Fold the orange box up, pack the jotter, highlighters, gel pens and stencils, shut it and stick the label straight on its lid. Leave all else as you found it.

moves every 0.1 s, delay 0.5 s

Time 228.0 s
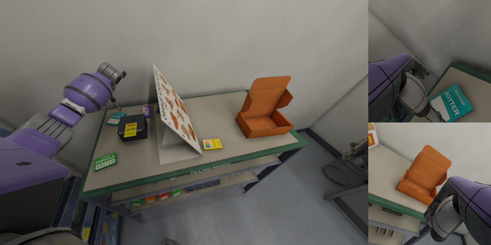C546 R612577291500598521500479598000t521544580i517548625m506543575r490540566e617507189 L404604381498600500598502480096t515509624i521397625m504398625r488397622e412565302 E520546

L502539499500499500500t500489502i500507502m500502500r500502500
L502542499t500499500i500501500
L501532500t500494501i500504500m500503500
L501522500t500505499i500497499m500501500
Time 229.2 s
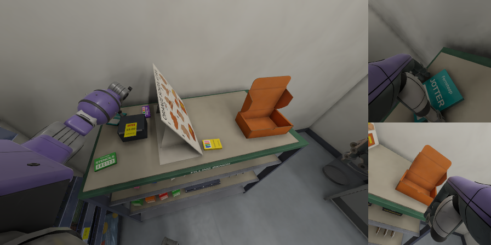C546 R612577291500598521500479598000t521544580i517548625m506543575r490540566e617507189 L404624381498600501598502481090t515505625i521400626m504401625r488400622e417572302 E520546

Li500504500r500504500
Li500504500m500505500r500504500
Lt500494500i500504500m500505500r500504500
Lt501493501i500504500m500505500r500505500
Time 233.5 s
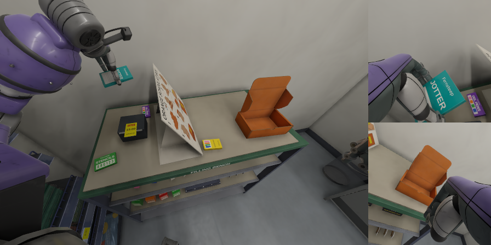C546 R612577291500598521500479598000t521544580i517548625m506543575r490540566e617507189 L444549361494596526543526414069t515501624i521418625m504418625r487419622e398546297 E520546

L512497496
hold
L500500501500501499500t501478500m500507499
hold
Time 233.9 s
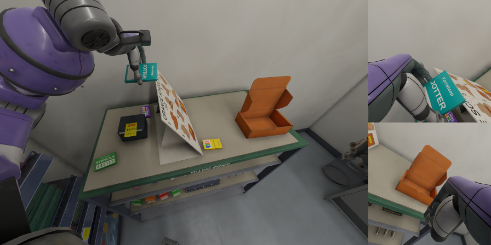C546 R612577291500598521500479598000t521544580i517548625m506543575r490540566e617507189 L474541351501593537497537407069t514501624i521418625m504417625r488419621e409546307 E520546

L500500500
hold
Lt502478500i499512499 B500498501
B501496503
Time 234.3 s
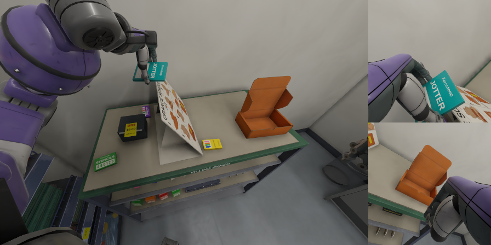C546 R612577291500598521500479598000t521544580i517548625m506543575r490540566e617507189 L477540350503593538492538408069t513501624i521418625m504417625r488420621e410546309 E520546

B502493505
B503490506
B504486508
B505484510
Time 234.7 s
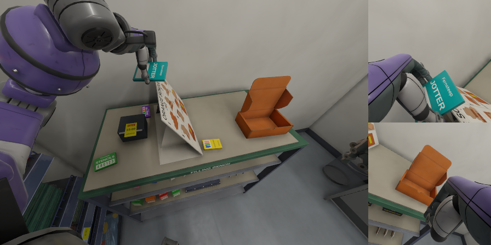C546 R612577291500598521500479598000t521544580i517548625m506543575r490540566e617507189 L477540350504593538492538408069t514501624i521418625m504417625r488420621e410546308 E520546

B505481512
B506479513
B507476515
B508473517
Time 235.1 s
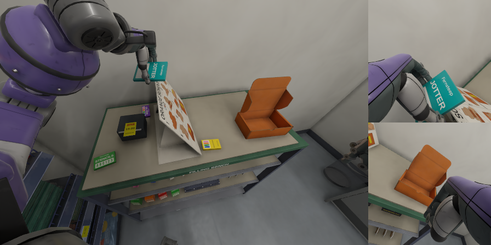C546 R612577291500598521500479598000t521544580i517548625m506543575r490540566e617507189 L477540350504593537492538408069t515501624i521417625m504417625r488420621e410546308 E520546

B509470518
B509469519
B510467521
B510466522
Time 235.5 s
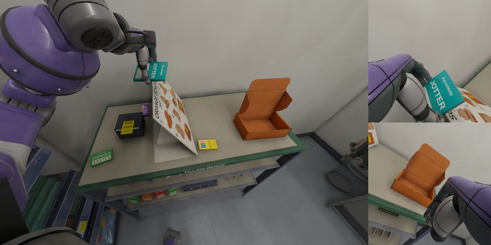C546 R612577291500598521500479598000t521544580i517548625m506543575r490540566e616507188 L477540350504593538492538408069t515501624i521417625m504417625r488420621e409546309 E520546

B511463523
B511462524
B512461524
B512460525
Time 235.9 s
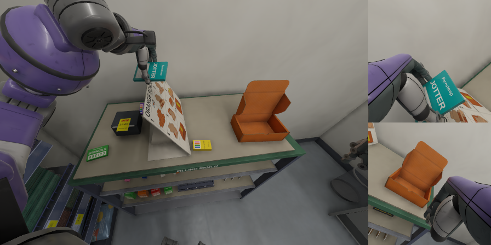C546 R612577291500598521500479598000t521544580i517548625m506543575r490540566e617507189 L477540350504593538492538408069t515501624i521417625m504417625r488420621e410546308 E520546

Lt501478501r499502501 B512460525
B512460525
B512459526
B512458527
